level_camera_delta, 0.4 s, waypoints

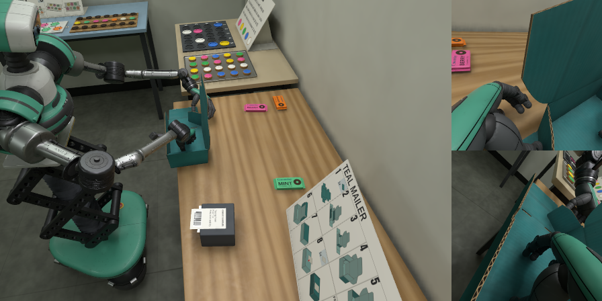R -199 888 917, 7 100 1, -9 -1 100, 65, tips 15 8 124, 24 86 125, 6 88 125, -10 41 64, -21 40 57. L -138 863 1112, -9 67 -74, -99 0 12, 53, tips 15 -14 124, 24 -82 126, 6 -81 125, -10 -40 66, -22 -39 59. Base. Camera 1706, -2 70 71, 100 3 0

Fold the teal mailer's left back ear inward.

R500511497497500500503t500499500i500502500m500500500r500500501l500500500 L495501468489512502504t501504500i500501500m500500500r500500500l500500499 B500500500
